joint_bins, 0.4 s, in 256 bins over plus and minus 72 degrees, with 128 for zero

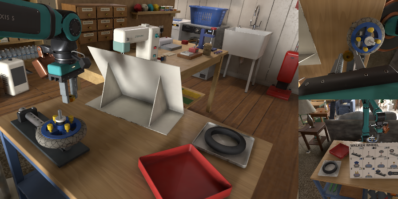R joints -41 -11 112 -1 79 -91, 425 312 162, 0 -1 -100, -74 -67 1, 31. Camera 337 -352 488, 45 77 -45, 88 -47 7

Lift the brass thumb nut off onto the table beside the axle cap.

126 138 131 128 115 204 0
